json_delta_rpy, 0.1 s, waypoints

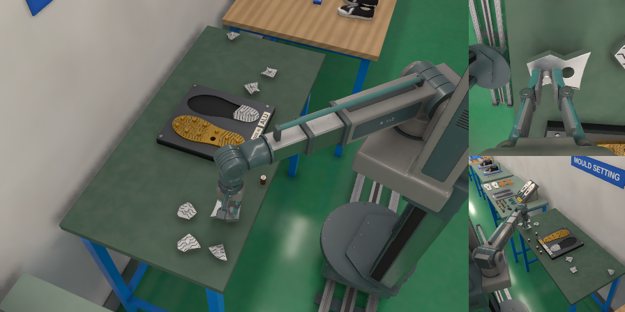R 377 536 911, 0 0 -100, 93 37 0, 13. Base. Camera -13 1063 2009, 36 -50 -79, -82 -58 -1

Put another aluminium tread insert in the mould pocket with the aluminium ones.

{"arm": {"position": {"x": 57.8, "y": -77.2, "z": 47.4}, "rotation": {"roll": 0.1, "pitch": 0.0, "yaw": -23.2}, "grip": 0.00}, "base": {"forward": 0.0, "left": 0.3, "turn_left": 0.0}}
